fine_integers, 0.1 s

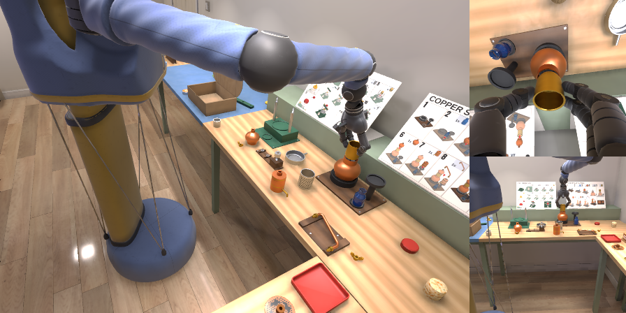R 976 -203 185, 34 12 -93, -29 96 1, 46, tips 0 -34 176, 15 34 178, -15 36 178. Base. Camera 488 -1093 765, 1 81 -59, 100 2 4
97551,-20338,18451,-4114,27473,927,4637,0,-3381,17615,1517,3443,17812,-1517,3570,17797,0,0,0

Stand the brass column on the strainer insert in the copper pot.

97508,-20434,17967,-4129,27485,904,3197,0,-1716,17151,1517,2081,17494,-1517,2234,17559,1,1,-1
